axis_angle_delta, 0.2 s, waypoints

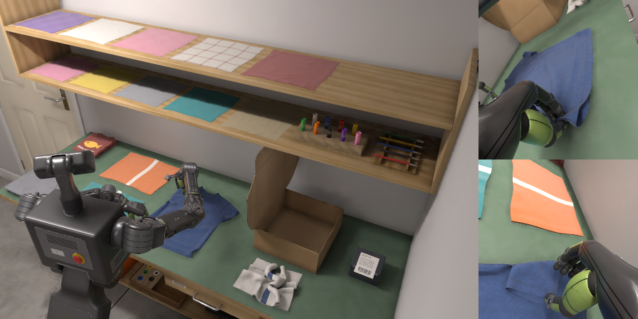R 654 -67 63, 1 1 -100, 71 71 1, 39, tips 15 20 124, 21 74 126, 4 74 125, -13 75 122, -27 77 109. L 391 20 32, 2 -10 -99, -35 93 -10, 0, tips 16 -42 122, 21 -56 124, 5 -57 124, -13 -54 122, -28 -55 109. Base. Camera -770 -841 1384, 77 25 -58, 31 -95 0

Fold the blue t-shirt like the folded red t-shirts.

right position: 1.1 0.9 -0.7; rotation: 0.49 -0.42 -0.76 0.7; gripper: 3.9; thumb: 0.0 0.0 0.0; index: 0.0 -0.1 0.0; middle: 0.0 0.0 0.0; ring: 0.0 0.0 0.0; little: 0.0 0.0 0.0
left position: 0.0 0.0 0.0; gripper: 0.0; thumb: 0.1 -1.0 -0.4; index: -0.1 0.7 -0.2; middle: 0.0 0.2 -0.1; ring: 0.0 0.0 0.0; little: 0.0 -0.1 0.0
base: 0.0 0.0 0.0
